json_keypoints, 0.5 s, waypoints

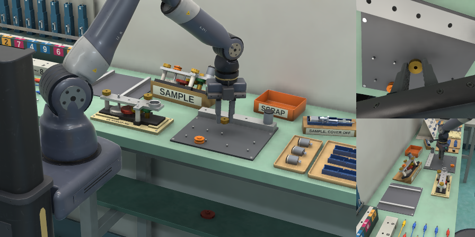R 434 -285 44, 0 0 -100, 52 -85 0, 25. Base. Camera -1055 -851 782, 82 39 -42, 44 -90 1
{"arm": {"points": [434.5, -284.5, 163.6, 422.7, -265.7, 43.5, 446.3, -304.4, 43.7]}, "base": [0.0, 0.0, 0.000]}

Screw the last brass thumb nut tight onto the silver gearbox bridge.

{"arm": {"points": [404.1, -201.6, 194.7, 394.6, -198.5, 74.7, 413.6, -204.7, 74.7]}, "base": [0.1, 0.0, 0.000]}
